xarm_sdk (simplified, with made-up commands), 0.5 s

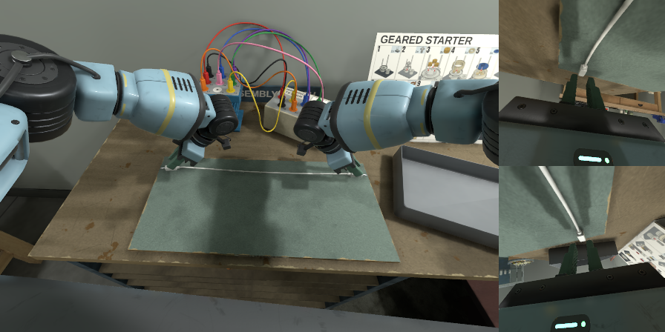R 558 -248 896, -1 -71 -70, 100 -1 0, 18. L 537 254 896, -12 69 -71, -99 -16 0, 18. Base. Camera 170 7 1348, 63 6 -77, 9 -100 0
right.set_servo_cartesian([558.1, -247.9, 896.2, 179.9, 45.6, 89.5])
right.set_gripper_position(142)
left.set_servo_cartesian([537.0, 254.0, 896.0, 179.9, 44.7, -80.7])
left.set_gripper_position(142)
base.move(0.0, 0.0, 0.0)

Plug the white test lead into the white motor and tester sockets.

right.set_servo_cartesian([561.0, -247.1, 875.9, 180.0, 45.6, 89.5])
left.set_servo_cartesian([538.3, 256.2, 875.1, 179.9, 44.7, -80.7])
base.move(-0.1, -0.1, 0.0)
